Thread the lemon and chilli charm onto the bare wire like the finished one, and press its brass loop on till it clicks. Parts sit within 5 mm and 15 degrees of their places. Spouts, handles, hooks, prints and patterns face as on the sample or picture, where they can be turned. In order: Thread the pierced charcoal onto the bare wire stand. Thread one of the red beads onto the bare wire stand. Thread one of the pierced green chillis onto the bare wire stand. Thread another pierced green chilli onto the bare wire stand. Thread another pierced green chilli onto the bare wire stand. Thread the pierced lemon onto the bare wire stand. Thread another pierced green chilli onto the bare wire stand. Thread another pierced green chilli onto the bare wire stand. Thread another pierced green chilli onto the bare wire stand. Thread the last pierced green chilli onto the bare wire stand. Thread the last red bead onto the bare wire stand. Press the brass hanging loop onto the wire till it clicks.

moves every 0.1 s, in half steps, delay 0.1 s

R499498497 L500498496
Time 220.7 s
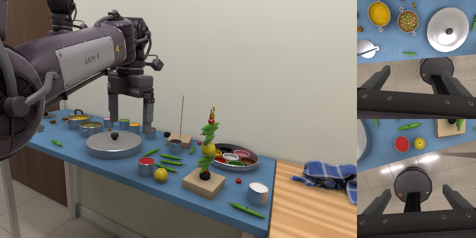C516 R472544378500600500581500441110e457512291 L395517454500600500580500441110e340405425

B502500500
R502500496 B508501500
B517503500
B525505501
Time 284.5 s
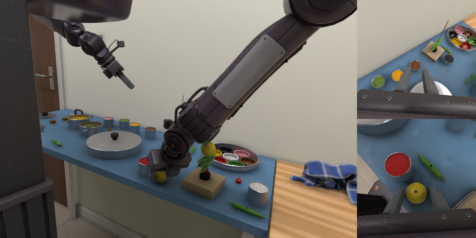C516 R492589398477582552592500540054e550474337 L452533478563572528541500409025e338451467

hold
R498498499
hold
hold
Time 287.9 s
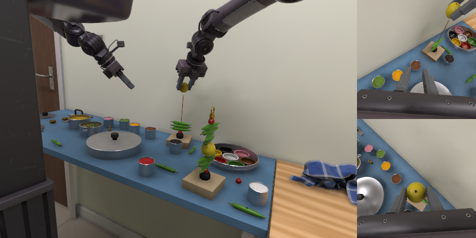C516 R507531477477582552592500540039e556453375 L452533478563572528541500409025e338450467

hold
hold
R501502498
R501506498
R500508496
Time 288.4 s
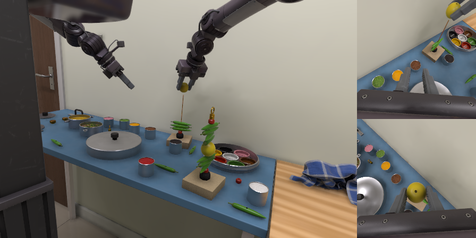C516 R507531476477582552592500540039e556453375 L452533478563572528541500409025e338450467

R500508496
R501508498
R499508497
R499508497
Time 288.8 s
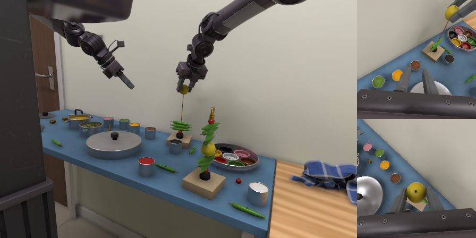C516 R507533476477582552592500540039e556454375 L452533478563572528541500409025e338450467

R499508497
R500508496
hold
hold
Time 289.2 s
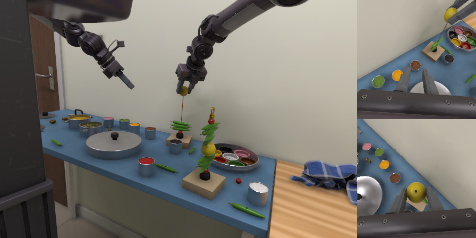C516 R507534476477582553592500540039e556455375 L452533478563572528541500409025e338450467

R501504498
hold
R501508498
R501518498
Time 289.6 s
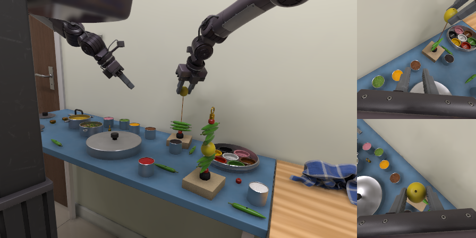C516 R507535476477582553592500540039e556455375 L452533478563572528541500409025e338450467

R499524497
R500524496
R500520496
hold
